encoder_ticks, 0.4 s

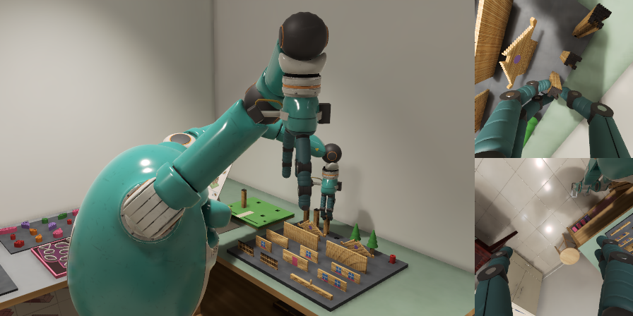R joints 143 16 84 86 49 115 3, 307 -437 525, 0 0 -100, 0 100 0, 126, tips 0 -75 146, 12 74 147, -12 74 147. L joints 97 70 -108 65 -65 66 71, 548 451 88, 1 -1 -100, 44 90 0, 10, tips 0 17 145, 12 -13 147, -12 -7 147. Torso joints 472. Base. Camera 200 -1184 789, 1 96 -28, 100 -1 0
3677,2232,2999,3023,2601,3359,2084,126,0,-75,146,12,74,147,-12,74,147,3147,2848,818,2786,1313,2801,2858,10,0,17,145,12,-13,147,-12,-7,147,472,0,0,2048

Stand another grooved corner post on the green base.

3677,2232,2998,3023,2601,3359,2084,126,0,-75,146,12,74,147,-12,74,147,3148,2849,818,2786,1313,2802,2858,0,0,7,142,12,-4,144,-12,-2,144,472,0,0,2048
